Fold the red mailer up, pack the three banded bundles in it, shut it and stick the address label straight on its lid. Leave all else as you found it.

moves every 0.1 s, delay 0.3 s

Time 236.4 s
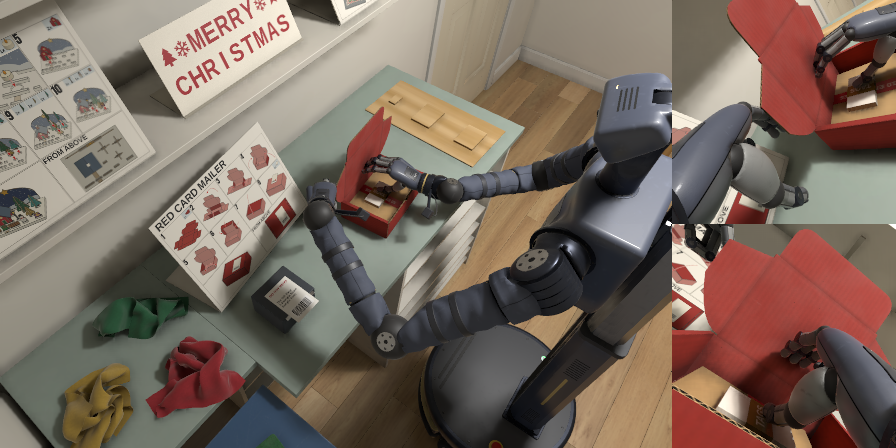C552 R530775502428562532444421525063t515513625i521591626m504590625r488591622l472591609e655774506 L499763466500595530498530405072t515496625i524409625m507409625r490460566l479461560e533752365

Rt503478498i499502499m500502500 L530500522506485501500
Rt503476497 L521498530503484500500
Rt504475497i499503499 L510498536501483500500i503496500e519525545
Rt503475497i500501500 L499500539500483500500m500499501
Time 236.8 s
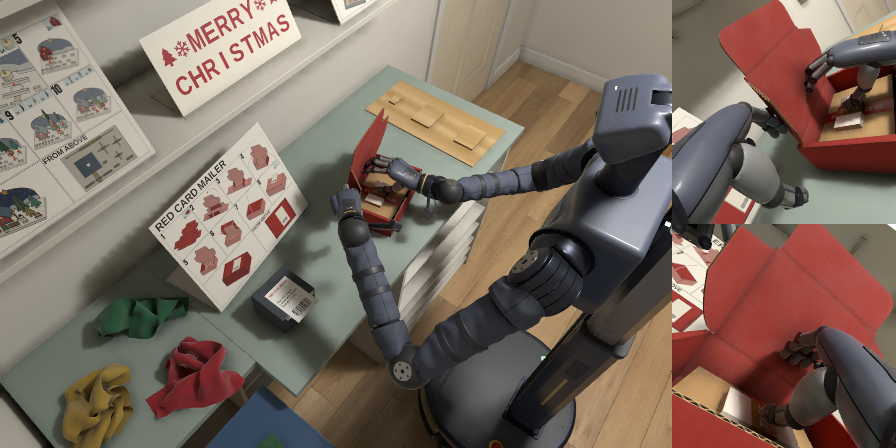C552 R530775502428561533444421524061t513513625i522589626m504589625r487591622l472591609e655774506 L513764466493590544512544411071t515497625i522412626m507409625r490460566l479461560e543761355

Rt503474496 L490504537500484500500i501499499m501497501
Rt503473496i500499501m500499500 L483507532500487500500i500500499m501496501
Rt503473495i500499500 L480511524499491500500
Rt502473495 L483511517499495501500i499500500m500493500
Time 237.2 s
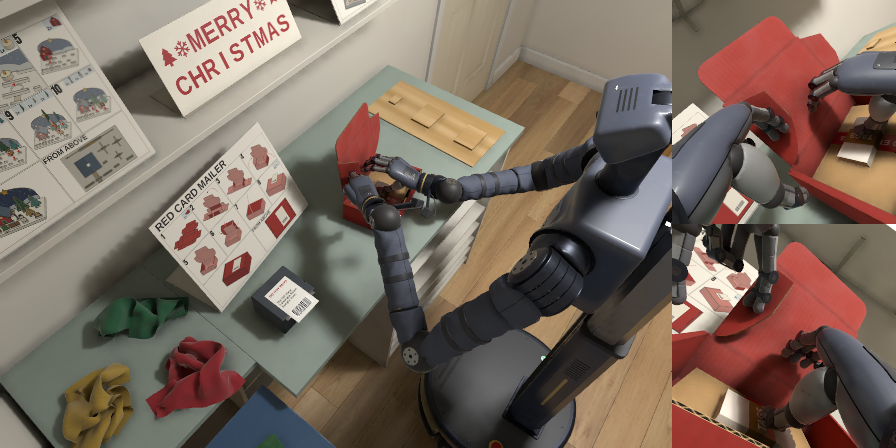C552 R530775503428561533444421525067t515510625i521592625m504591625r487591622l472591609e655774506 L518764479483588544534547419071t515497625i524409626m506412625r490460566l479461560e551771371

Rt503474495 L490508510m500491501
Rt503477495 L500502500499500500500m500490501
Rt504479496 L513495485498502499500m500491501
Rt504482496 L522491473497504498500m500493500
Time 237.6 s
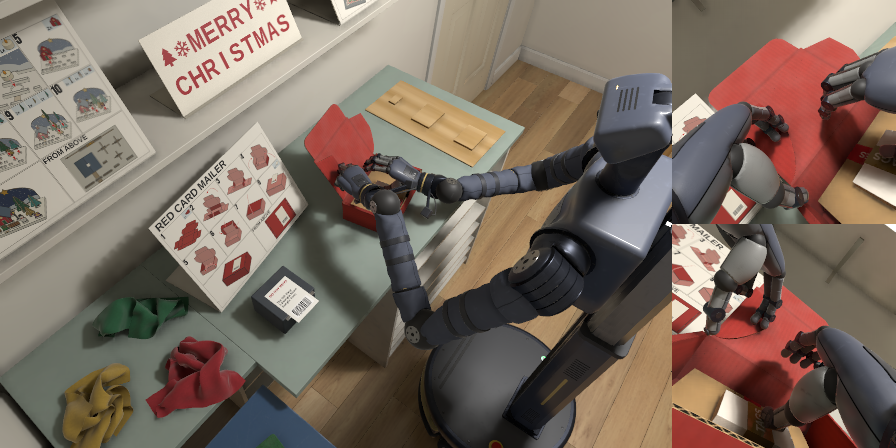C552 R530774503428561533444421525067t515508625i521591625m504591625r487591622l472591608e654774506 L511766489476588541545548424070t515497625i524409625m507414625r490460566l479461560e554773383

Rt504483497 L524491466496504498500m499497500
L520493463m499499500
L515496461m499501500
L512498461500499500500m500504500
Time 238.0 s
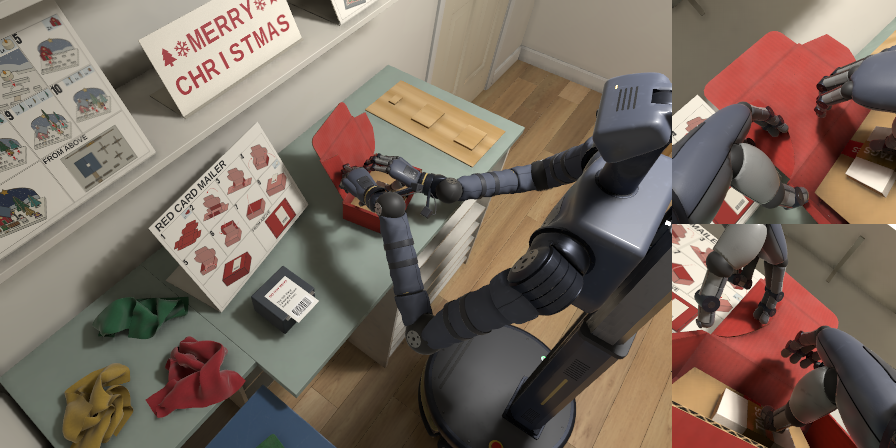C552 R530775503428561533444421525067t516509624i521591625m504591625r487591622l472591608e655774506 L517764484478589540543546423075t515497625i524409625m507405626r490460566l479461560e554774378

Rt503483498 L512497465503495502500m500505500
L511496473505494503500
L506498487
L500501497
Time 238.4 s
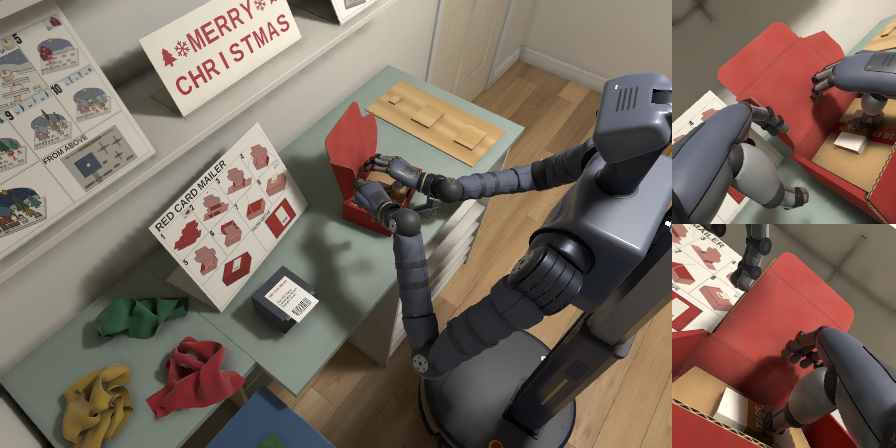C552 R530775503428562533444421525066t517509623i521591625m504591625r487591622l472591608e655774507 L524762467478589540542545422074t515497625i523409625m506405626r490460566l479461560e557774363

hold
L498501500500500500500
Rt503483498 L499500500
hold
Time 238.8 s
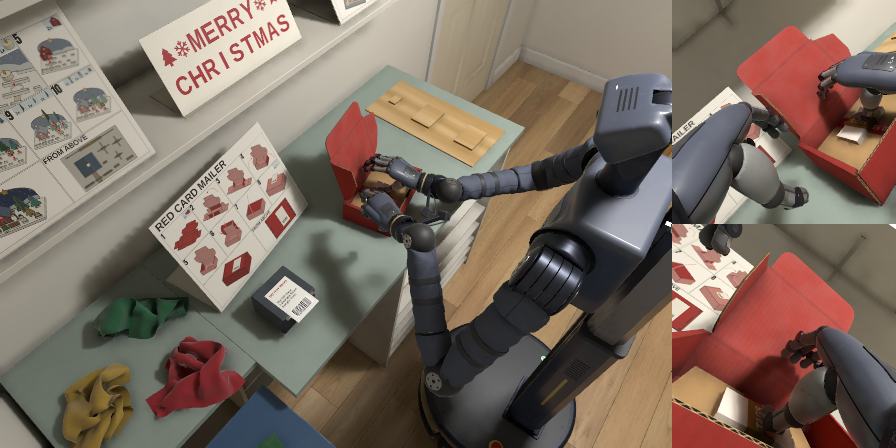C552 R530775503428561533444421525067t516509623i521591625m504591625r487591622l472591608e655774507 L527760460474586543545550426073t515497625i523409625m506409626r490460566l479461560e563776356

hold
Rt502483498
L499502501
L498502501
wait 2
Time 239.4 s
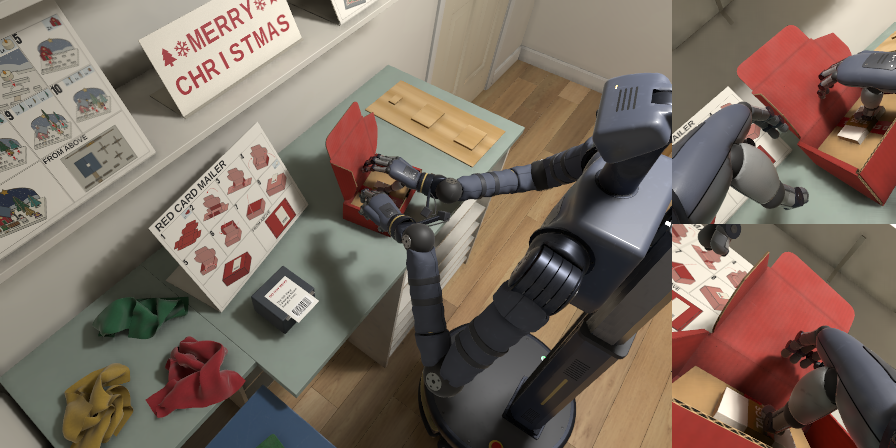C552 R530775503428562533444421525066t516509622i521591625m504591625r487591622l472591608e655774507 L527760460473586543545550426073t515497625i523409625m506409626r490460566l479461560e563776356

hold
hold
hold
hold
hold
Rt502483498
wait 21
R503493498498499497500 L505501507501496501500t500504500i500497500m500497500
R508480497497497495500e500487520 L510502513502492502500t500512500i500489500m500489500
R514473500497493492500 L514502516503491502500
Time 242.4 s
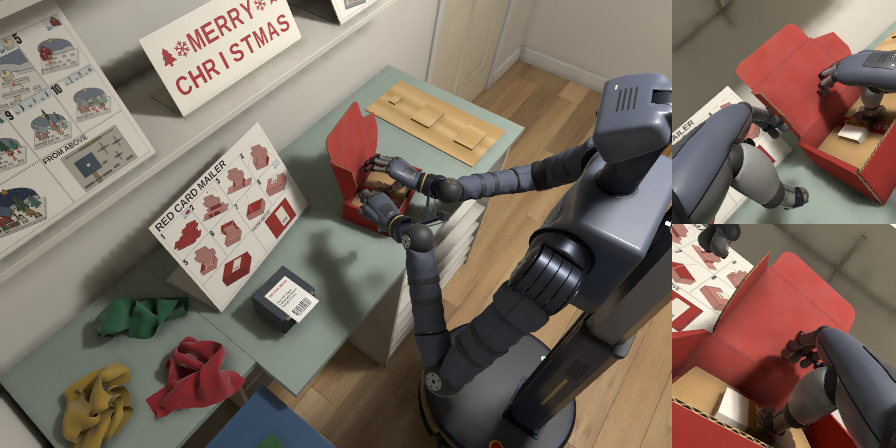C552 R530775503428562533444421525066t516509622i521591625m504591625r487591622l472591608e655774507 L527761460473586543545550426073t515497625i523409625m506409626r490460566l479461560e563776356

R521475506496490488500t498505502 L514501516503491502500i500492499
R527481519497488486500t497510504 L513501517504491503500i500498500
R531487534498487487500 L511501521504491504500e519508522
R533490543498486488500 L507501532506490506500m500499500e505502525
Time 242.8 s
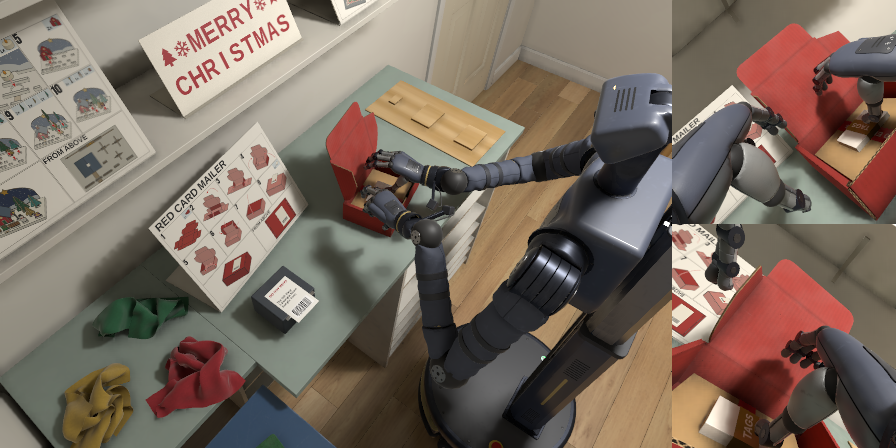C552 R533769502431568527437426524082t518493620i521591625m504591625r487591622l472591608e655769514 L530762464468585542551553432092t515507624i524399626m506400626r490460566l479461560e569781363

R533491544497486488500 L503501543508489509500e495498530
R530492541498488489500 L501501546508490510500e491496532
R526492537498489490500 L500500543508491510500e489494533
R521494532498490491500 L498502536508492509500e488492527
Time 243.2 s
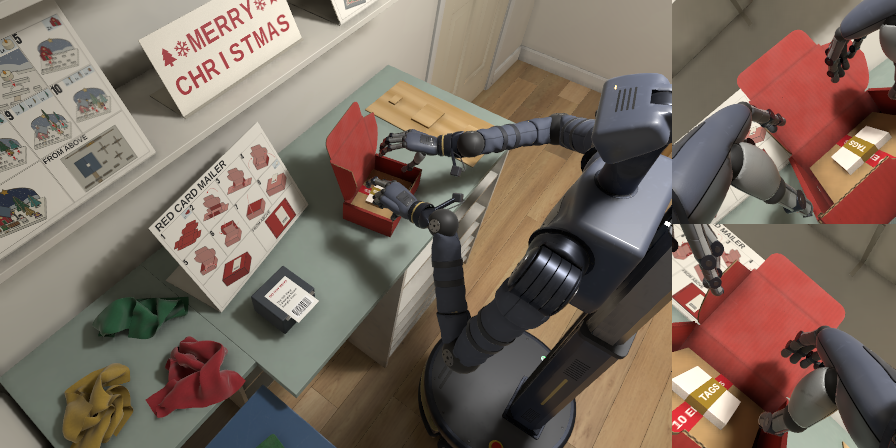C552 R546763514442581512420441513073t515503624i521591625m504591625r487591622l472591608e668748534 L534762474457579543556561444096t515509624i524397625m506398626r490460566l479461560e577784374

R515496528499491492500 L493508526507495509500e489493515
R510499526500491494500 L489513519507497508500e495497507
R506500526500491495500 L489515515506498508500
R500503527500490495500 L491516510505499506500
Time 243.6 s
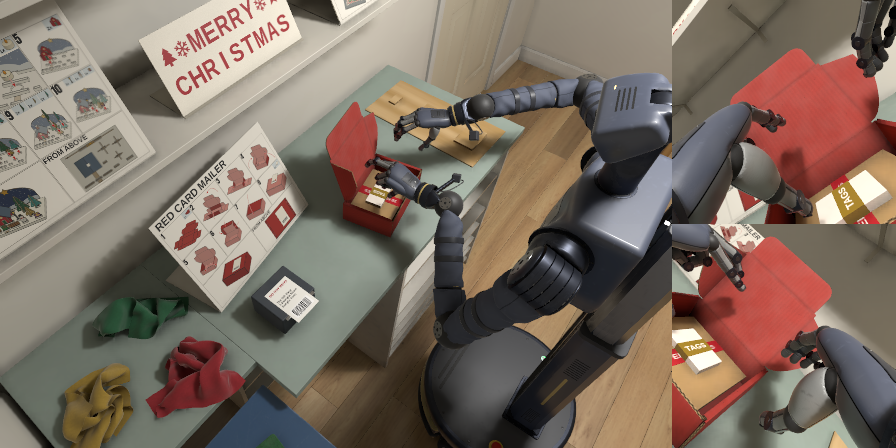C552 R558760529454589501411454500072t515503624i521591625m504591625r487591622l472591608e680724543 L533762493440567544553574460096t515509624i524397625m506397626r490460566l479461560e573782388

R494506528500487495500 L493516505503500504500
R489509529500485495500 L495517502502500503500
R485511532501483495500 L496516501
R479510531502483495500 L497515500501500501500
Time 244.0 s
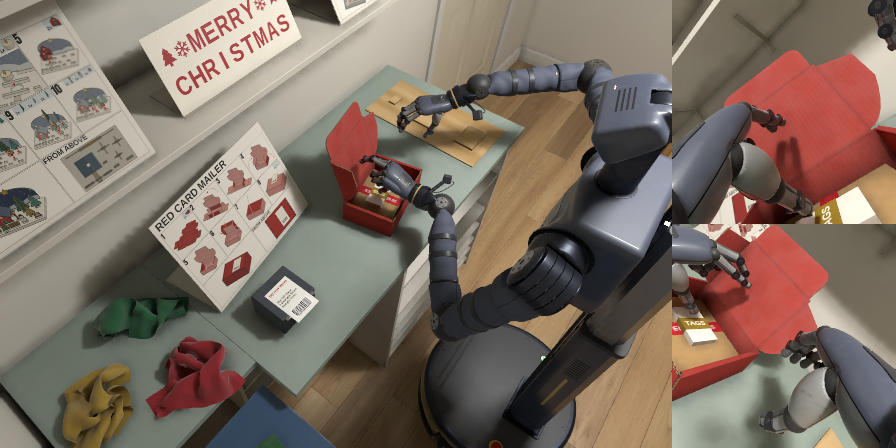C552 R561760541462592496409461488072t515503624i521591625m504591625r487591622l472591608e680716545 L529767500432555547546583468096t515509624i524397625m506397626r490460566l479461560e572781390

R471507527502486496500 Lt501507499
R465506523502489496500 L496511501t501511498
R466505517502491497500 Lt501515496
R470503511502493497500 Lt502517496
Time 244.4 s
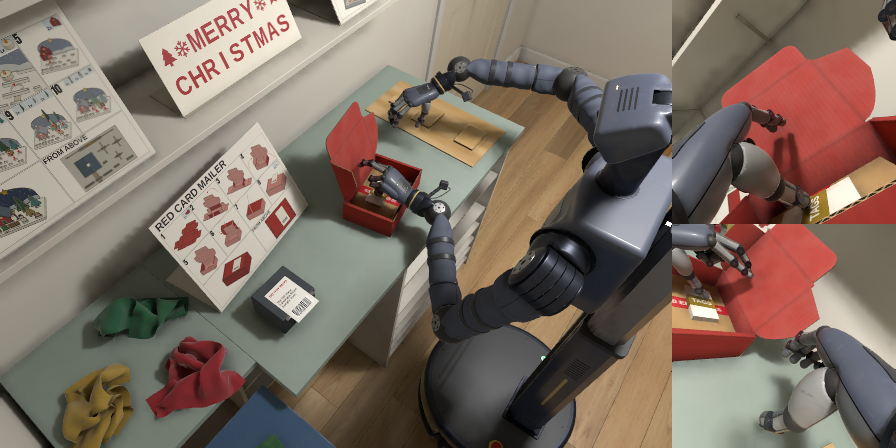C552 R556764554470595489412468466072t515503624i521591625m504591625r487591622l472591608e664722544 L528771501430552549543586471088t514500626i524397625m506397626r490460566l479461560e572781389

R474502506501495498500 Lt501521495
R480501492501496499500 L497507500499500500500t501523494
R487501481501497499500 Lt501525493
R497499479 Lt501526492
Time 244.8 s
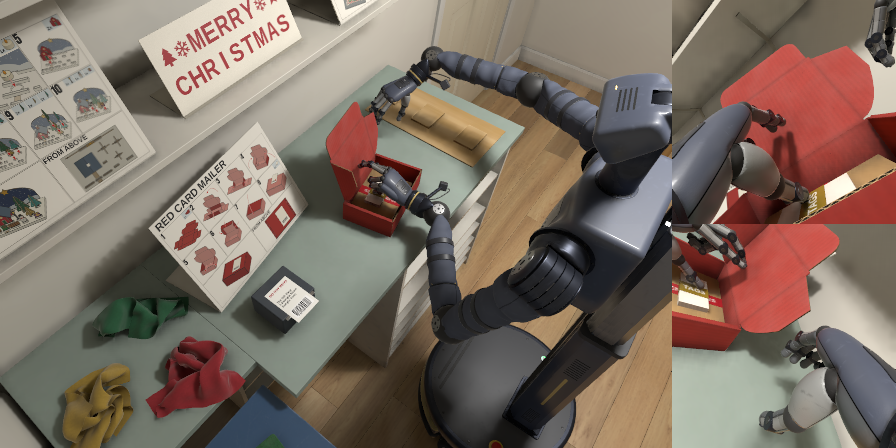C552 R542766560476596486417473452072t515503624i521591625m504591625r487591622l472591608e637722538 L528772501430552549543586471084t515497626i524397625m506397626r490460566l479461560e572781389

R508497480499500501500 L499509500t500527491
R521496482498500503500e545506517 Lt500528490
R529496482497502505500e553507517 Lt501529489
R529499478495505508500e557509513 Lt502529489
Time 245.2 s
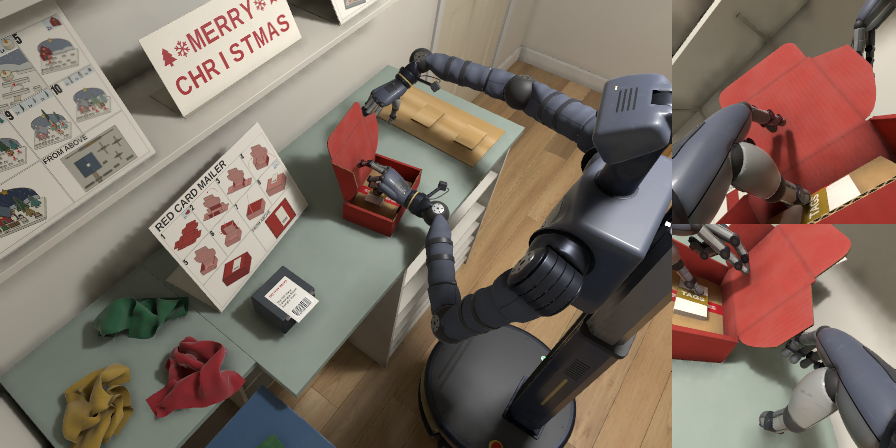C552 R537765554478597486419474448072t515503624i521591625m504591625r487591622l472591608e632721536 L527772501430551550543586471087t516500626i524397625m506397626r490460566l479461560e572781390

R525501473494508510500i501500501 Lt503530488
R517503467495510510500
R507502464496512509500 Lt503530488m500498499
R496501467497514505500i502500500 Lt502530488
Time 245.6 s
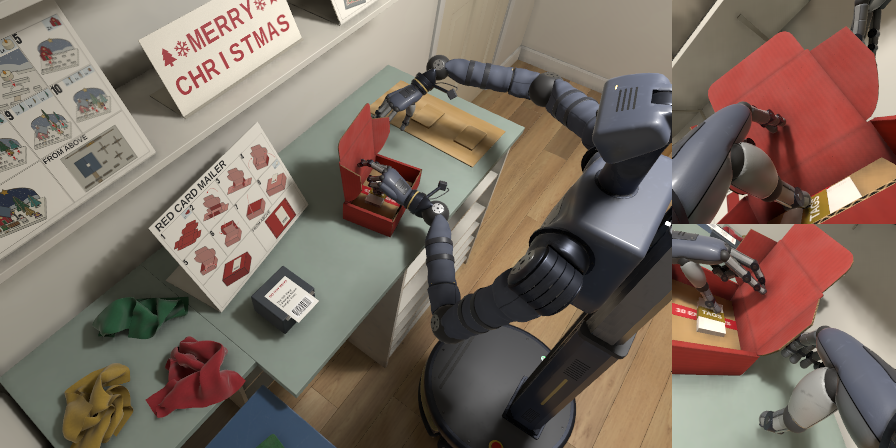C552 R547764545470594483419466452072t515503624i520591625m504591625r487591622l472591608e653724543 L527771501430551550542586471088t515501625i524397625m506398626r490460566l479461560e572781389

R488500473499514502500 Lt501531487
R484499479500513501500 Lt501531487
R483499486500510500500 Lt502532487
R482499490499508500500i501503499 Lt501532486m500501501
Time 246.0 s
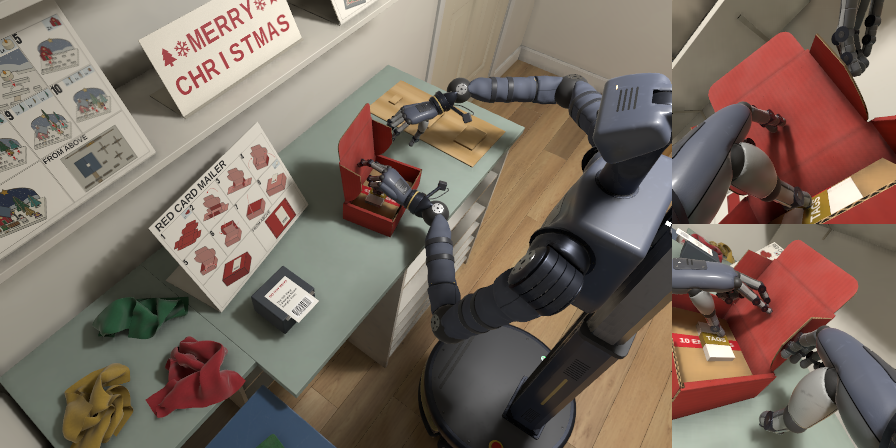C552 R551764532457589485416454471072t515503624i520590626m504591625r487591622l472591608e669726544 L527771501429551550542586471089t516502625i524397625m506397625r490460566l479461560e571781389

R481500492500508500500 Lt501532485
R477502495500509500500i501504499 Lt499533485
R472505499500511500500 Lt499533484
R471508503500510500500i500504500 Lt499534484
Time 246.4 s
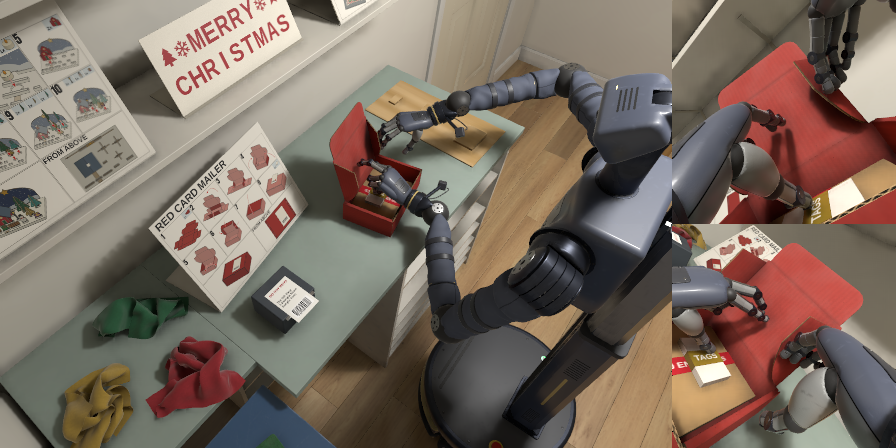C552 R545764525454588492413453485071t515503624i521588626m504591625r487591622l472591608e664719545 L527771501430551550542586471090t516503626i524397625m506397625r490460566l479461560e572781390

R474510507500507500500i500504500m500501500 Lt499534483
R481510507500504500500m500502500
R489506505m500503500r501502500
R504500501501500499500i499498500 Lt499533484
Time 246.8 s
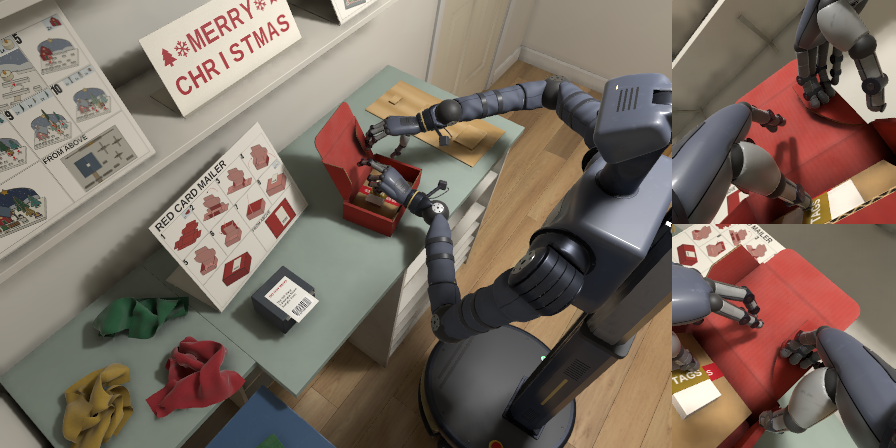C552 R535765524453588498412453497072t515503624i522591625m504589625r487591622l472591608e656728542 L527771501430551550542586472091t516503626i524397625m506397626r490460566l479461560e571781390

R523494497501498498500m500504500
R537491496500497497500m500504500r500502500 Lt500532485
R542491498500497496500i500499500r499500500
R541492502500497496500m500499500
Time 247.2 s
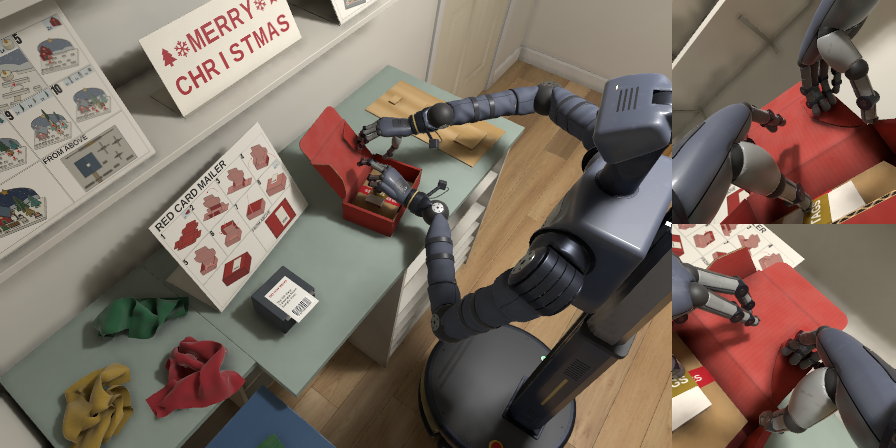C552 R531766525453588500412453499073t515503624i522593625m504589625r488591622l472591608e653730541 L527771501430550550542586472092t516504625i524397625m506397626r490460566l479461560e572781390

R538493508500499497500r500499500e537478505 Lt500532485
R526486510500501496500e526478504
R506470508499502495500
R490456504499503494500
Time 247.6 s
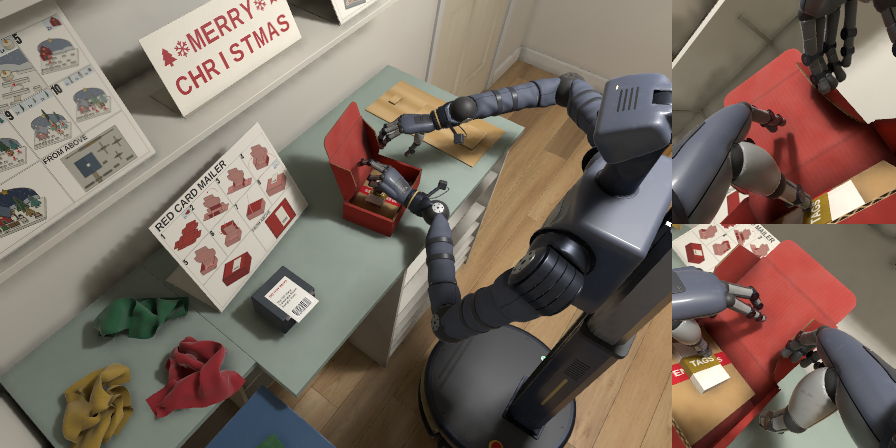C552 R548762523456590498410456495073t515503624i521591625m504593625r487592622l472591608e669725544 L527771501430551550542586472091t515504625i524397625m506397626r490460566l479461560e572781390

R482450501500504494500
R479450500500505494500 Lt500531486
R477452499500506494500
R472457496500508493500
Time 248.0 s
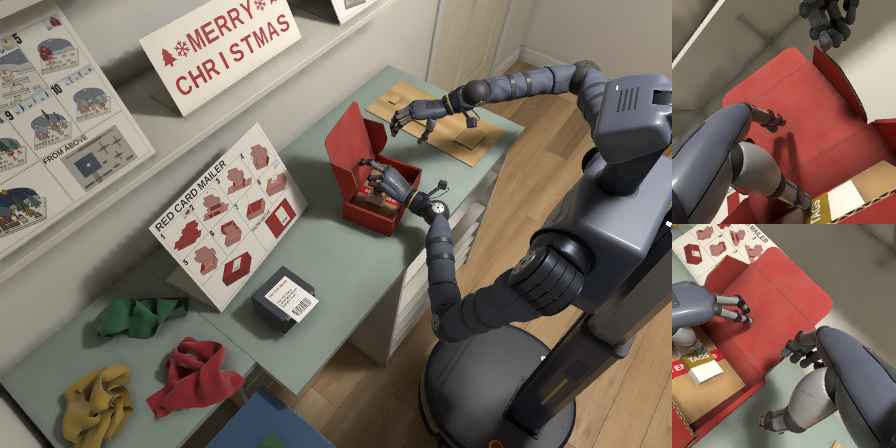C552 R554750526461592499408461498073t515503624i521591625m504591625r488591622l472591608e672716546 L527771501430551550542586472091t515504625i524397625m506397626r490460566l479461560e572781390

R465466490499510492500e449473492
R459473485499512492500
R456477483499513491500
R463483485499511493500
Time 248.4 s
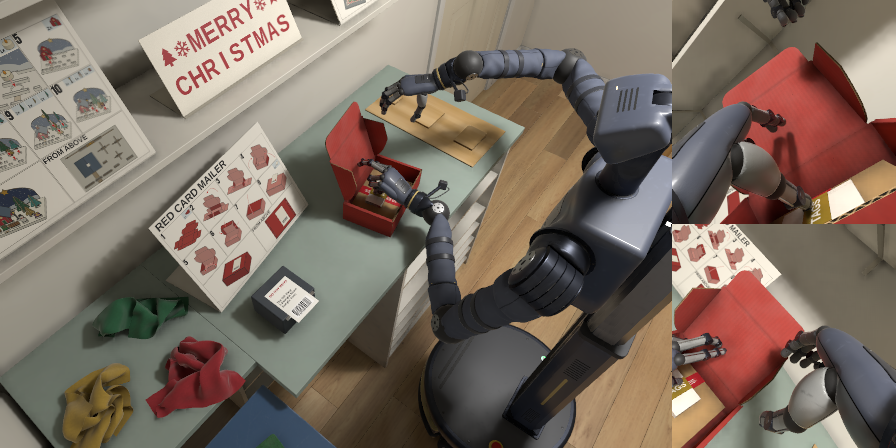C552 R545730525470595502405470507073t515503624i521591625m504591625r488591622l472591608e657706546 L527771501430551550542586471091t515504625i524397625m506397626r490460566l479461560e572781390

R480493493
R495499500 Lt500531486
R501501503500500500500
Lt499530487
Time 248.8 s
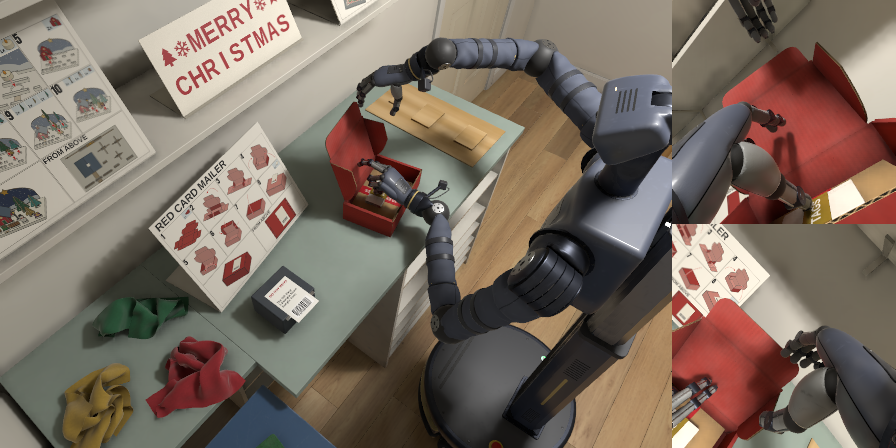C552 R528719518483598504405482524073t515503624i521591625m504591625r488591622l472591608e634696538 L527771501430551550542586471091t516504625i524397625m506397626r490460566l479461560e572782390

R498502501
hold
Lt500529488
R497502503
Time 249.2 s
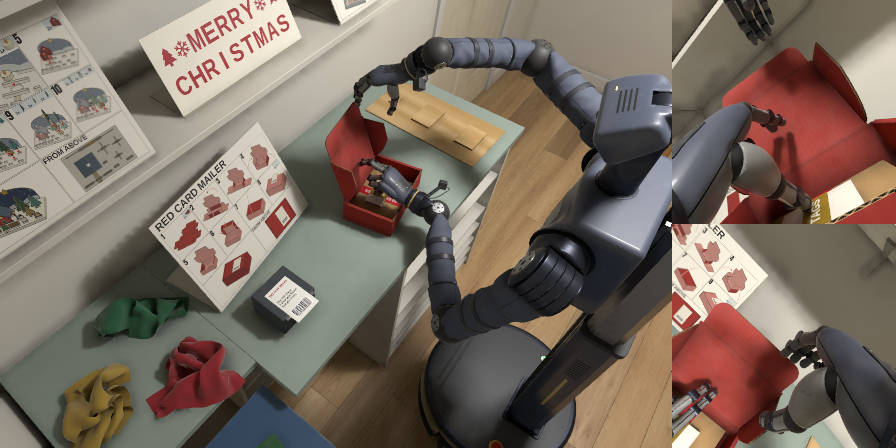C552 R528719518483598504405483526073t515503624i521591625m504591625r488591622l472591608e632695537 L527771501430551550542586471091t515504625i524397625m506397626r490460566l479461560e572782390

R496503503
R496503502
hold
hold
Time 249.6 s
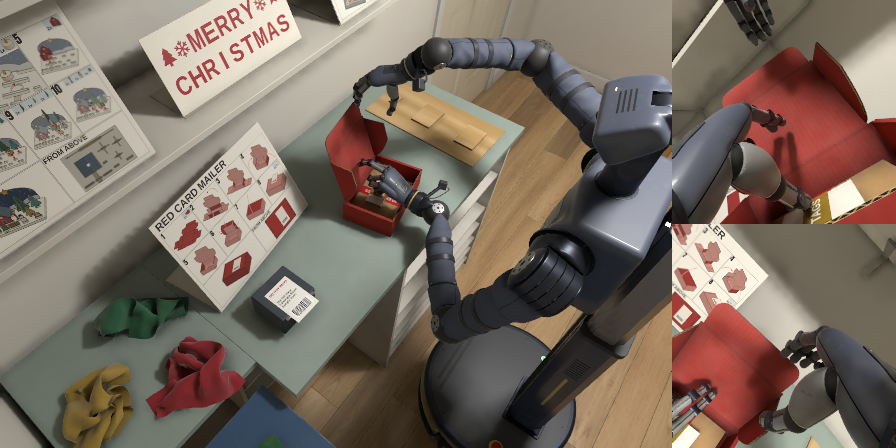C552 R527719518483598504405483525073t515503624i521591625m504591625r488591622l472591608e632695537 L527771501430551550542586471091t515504625i524397625m506397626r490460566l479461560e572782390

R476507503499504495500
R456514505498506491500 Lt500530488
R464523500497505491500 Lt500530487
R488527495498503493500e485504490 L498513499t501530487
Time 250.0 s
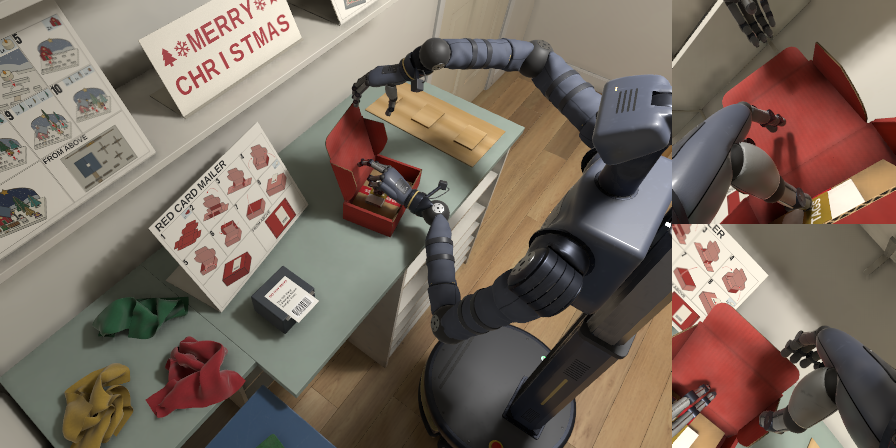C552 R527719518483598504405483525073t515503624i521591625m504591625r488591622l472591608e632696537 L527771501430551550542586471091t516504625i524397625m506397626r490460566l479461560e572782390

R510517494499502496500
R521504492 Lt498530486
R524498490 Lt499531486
R523495487
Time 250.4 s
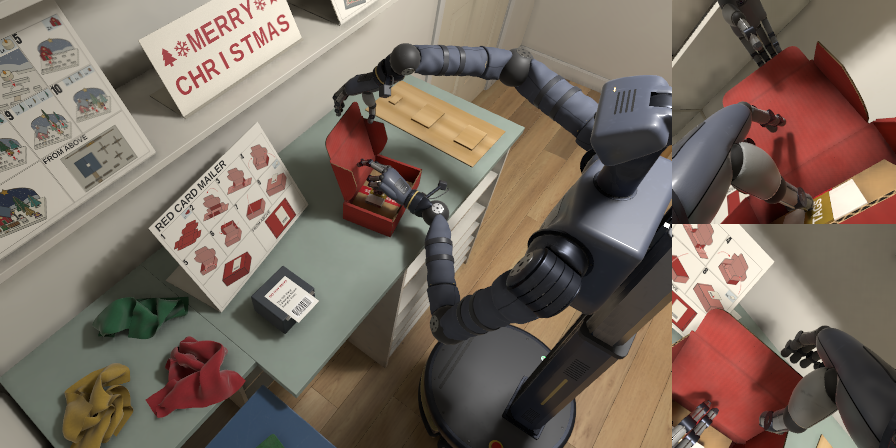C552 R515727518496600501405495532073t515503624i521591625m504591625r488591622l472591608e618696529 L527771501430551550543586472092t517504625i524397625m506397626r490460566l479461560e572781390

R524496487
R525498487500500500500
R526502488500500501500i500498501e518498510
R525505488i500496501e519499510 Lm500499500
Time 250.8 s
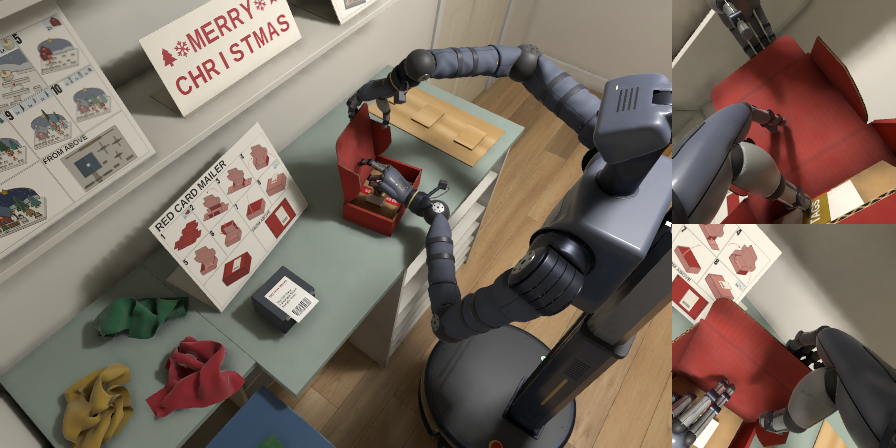C552 R526727513496600501406496533073t515503624i521591625m504591625r488591622l472591608e624696533 L527771501430551550542586471091t515504625i524397625m506397626r490460566l479461560e572781390

R524509488500499500500i500494501m500497500e516501508 Lt501529487m500497500
R521514489500499501500i500493501 Lt501527488
R516521492i500492501 Lm500494501
R511527495500500501500i500491501m500495501
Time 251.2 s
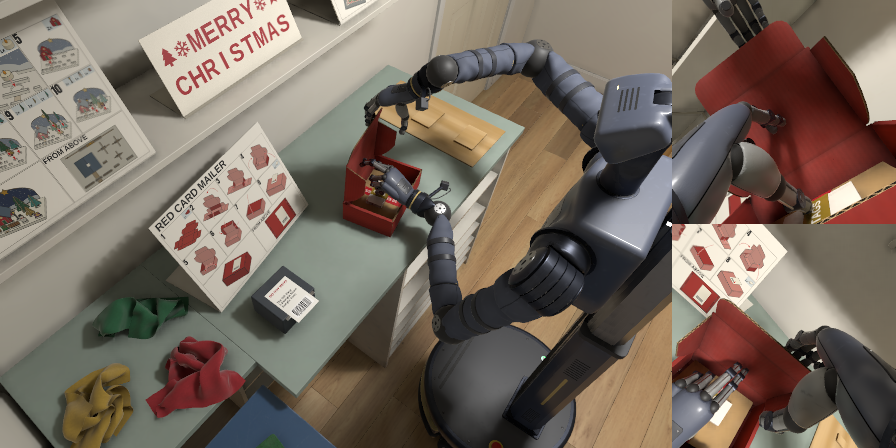C552 R537727507494600502406494533076t515503624i521595625m504593625r488591622l472591608e632695537 L529770501429549550541587472092t515507625i524397625m506401625r490460566l479461560e572781389

R503529499500500501500i500491501 Lt501526488m501493500
R496529503500499500500i500492500m500495501 L491514502t501526489m501492500
R492524505i500495500m501495500 L493510502m501491500
R491518505i500499500 L495505501t501525489m500490500
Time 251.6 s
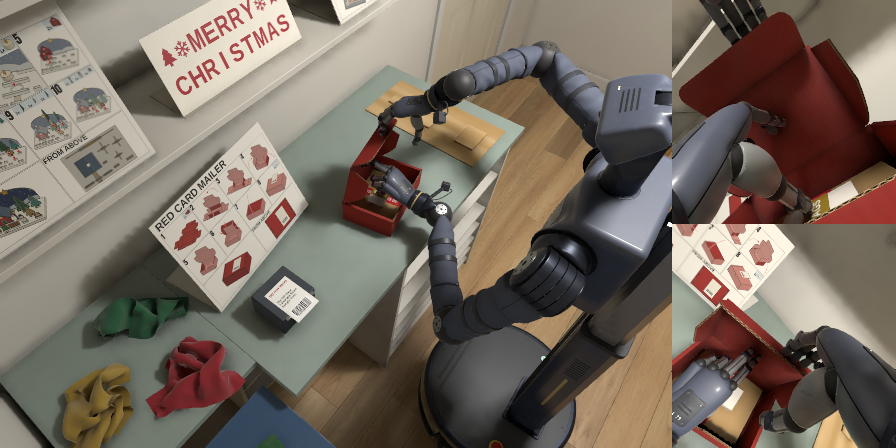C552 R545733503491600503406490533075t515503624i521593625m504593625r488591622l472591608e638699540 L529770500429549551541587472092t515506625i523398626m506401625r490460566l479461560e572781389

R493512504i500504500m501495500 L497499500
R494504502500500500500i500505500 L500496499t500522490m500491499
R485485501500500502500 L501497499t499517492
R473468502501500503500m500500501e483483492 Lt499511495m500496499
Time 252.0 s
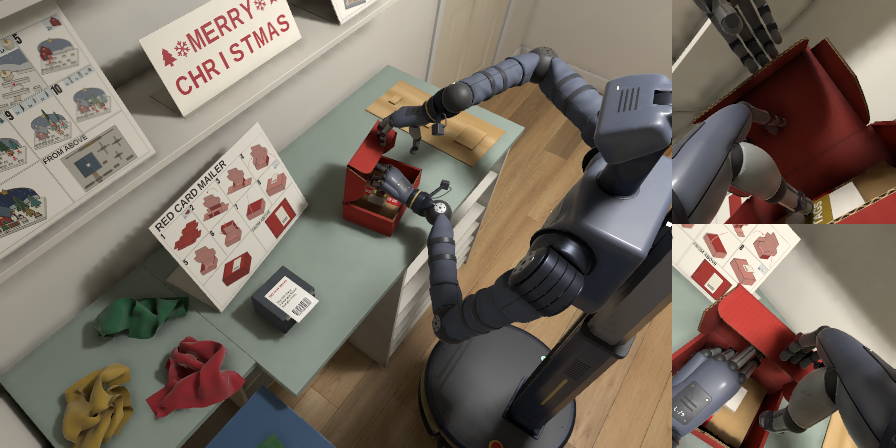C552 R544741504489599504406489532069t515503624i521586626m504590625r488591622l472591608e638703541 L528770500430551550542586471096t516509624i524398625m507399626r490460566l479461560e572781389

R468465505501501502500e479480489 Lt499505498m500504500
R470472510500502500500m499503500e481484489 Lt499501499m500506500
R475481516499502497500 Lt498499500
R480488519498502495500m500503500 Lt498497501m500503500
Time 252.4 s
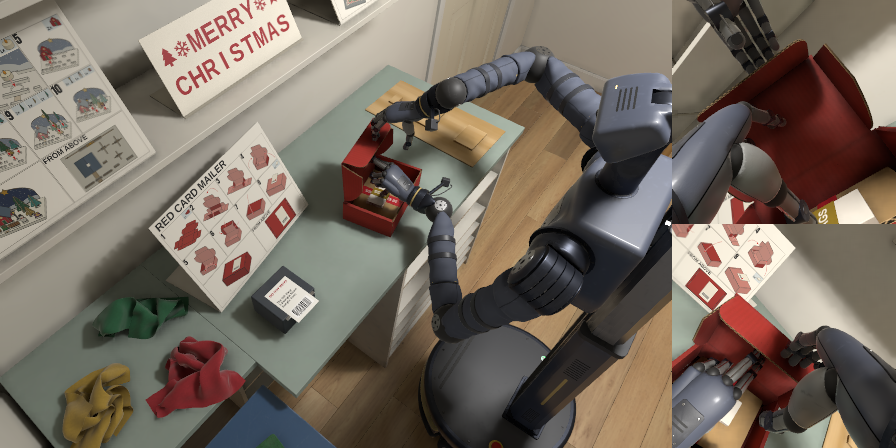C552 R537735505487599504406486532070t515503624i521590626m505587625r488591622l472591608e634700539 L529767500430552549542586470096t516523619i524398625m507391625r490460566l479461560e572781390

R489494512m500502500 L500502500t498495502
R496498504500501499500 Lt498494502
Lt499494502
Lt500494502
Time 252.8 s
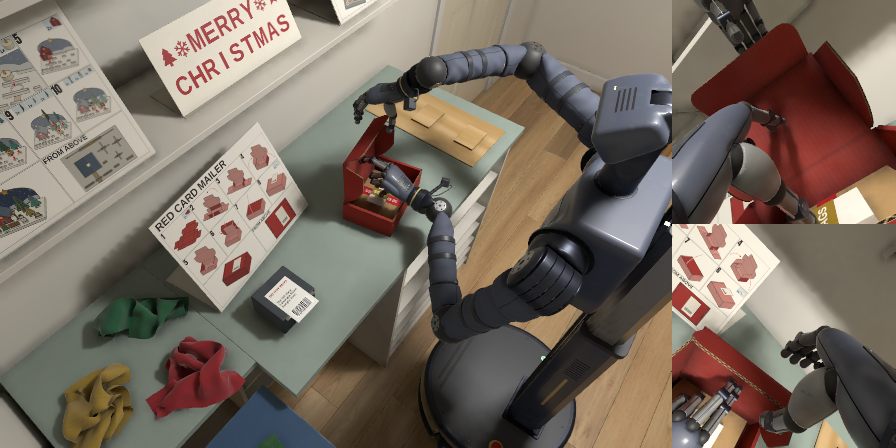C552 R527726510491600503407491535072t515503624i521590626m504590626r488591622l472591608e626695534 L528768500430552549543585470096t516520620i524398625m507397625r490460566l479461560e572781390

Lt501494502
hold
R501500499
R502499498 L501499499
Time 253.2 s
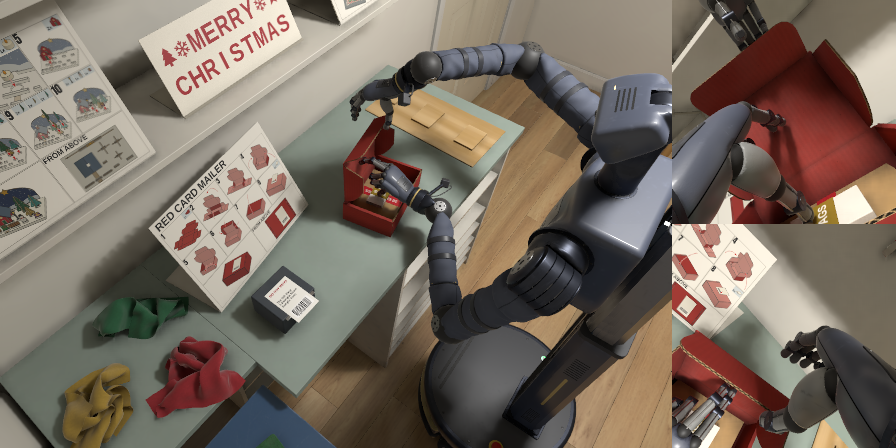C552 R526725511492600503407491536072t515503624i521590626m504591626r488591622l472591608e625694533 L528768500430552549543585470096t514513622i524398625m507397625r490460566l479461560e572781390

hold
R501500500
L500500500
hold
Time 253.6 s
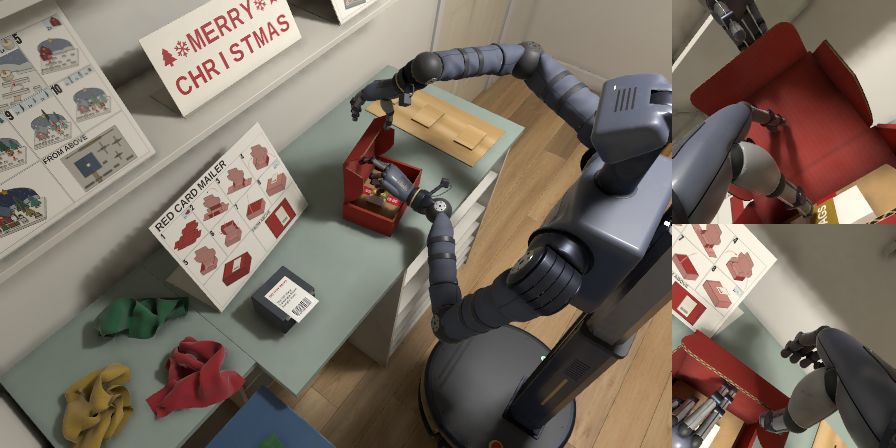C552 R526725511492600503407491536072t515503624i521590626m504591626r488591622l472591608e625694534 L528768500430552549543585470096t515509624i524398625m507397625r490460566l479461560e572781389

Lt499510497i498497499m497511501
Lt500499500i498506501m497519500
Lt502491501i499519504m497515502
Lt503475504i502520503m498514501
Lt504464505i501520502m499512501
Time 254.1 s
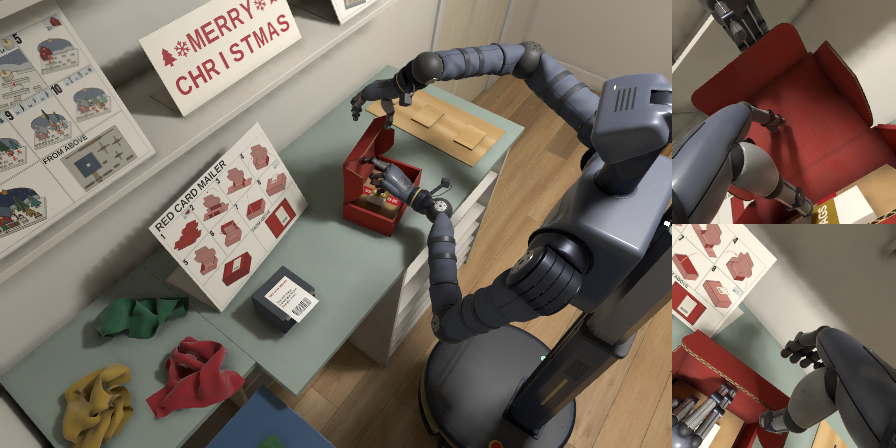C552 R526725511492600503407491536072t515503624i521590626m504591626r488591622l472591608e625694534 L529768500430552549543585470096t515510623i523397625m506399625r490460566l479461560e572782389

Lt503470502i500520500m500514500
Lt503472497i498519498m501514499
Lt502482497i498519497m501514499
Li498518496m501514498
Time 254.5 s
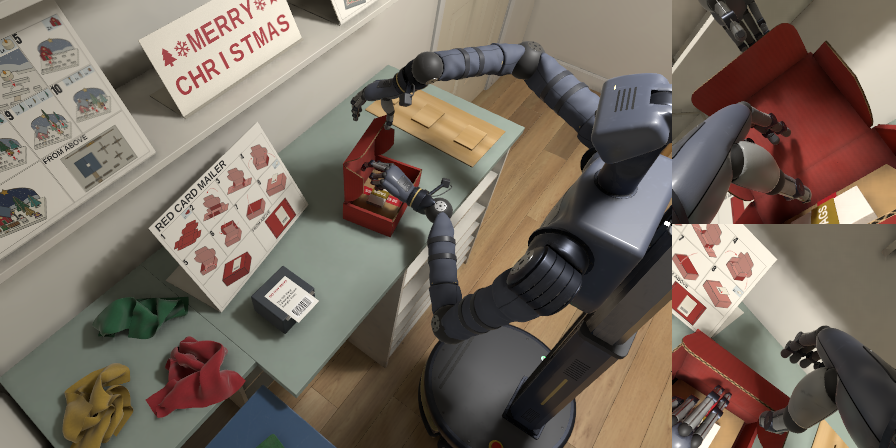C552 R526725511492600503407491536072t515503624i521590626m504591626r488591622l472591608e625694534 L529768500430552549543585470057t518491628i523418629m503419627r490460566l479461560e572782389

Li499514496m501514497
Lm501513496
Li500504498
hold
